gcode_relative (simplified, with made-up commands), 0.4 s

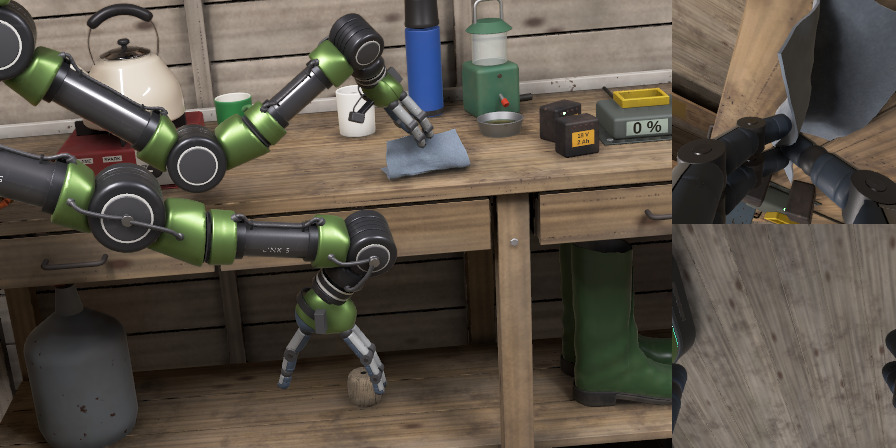R 625 28 667, 0 0 -100, 100 0 0, 126, tips 0 -75 146, 12 74 147, -12 74 147. L 719 534 897, 57 12 -81, -51 83 -24, 0, tips 0 6 146, 12 -4 148, -12 -3 146. Camera 959 -1415 1476, -19 92 -35, 98 18 -8

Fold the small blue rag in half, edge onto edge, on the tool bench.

T1 G91 G1 X0.0 Y0.1 Z0.0
T2 G91 G1 X-6.6 Y29.1 Z-31.0 A-19.1 B-5.1 C0.7 S0.0
